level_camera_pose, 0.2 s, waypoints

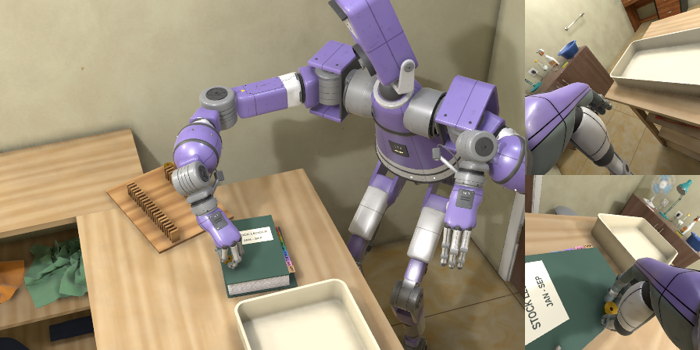R -128 1312 1333, -1 100 1, 67 1 -75, 17, tips 15 30 124, 24 62 125, 6 62 126, -10 40 61. L 372 1173 1218, 0 100 0, 33 0 94, 96, tips 15 12 123, 21 -106 124, 4 -106 125, -13 -107 122. Base. Camera 1378, -2 62 78, 100 4 0
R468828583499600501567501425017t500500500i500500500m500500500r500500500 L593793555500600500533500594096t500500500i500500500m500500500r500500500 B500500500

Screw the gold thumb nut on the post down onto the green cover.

R468828583500600500502500400002t501518494i499492497m500490495r500501496 L593793554500600500533500594096
